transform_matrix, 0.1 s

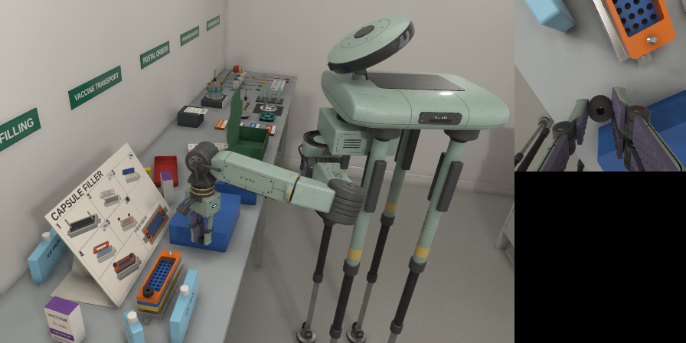R 605 235 118, 0 0 -100, 74 -68 0, 24. Base. Camera 585 1128 820, -12 -87 -48, -99 10 6
matrix: 0.675 0.737 0.003 0.605 0.737 -0.675 0.003 0.235 0.004 0.000 -1.000 0.118; gripper: 0.024
base: 0.000 0.000 0.000

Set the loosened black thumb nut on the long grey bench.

matrix: 0.942 0.336 0.000 0.601 0.336 -0.942 0.004 0.234 0.001 -0.003 -1.000 0.083; gripper: 0.015
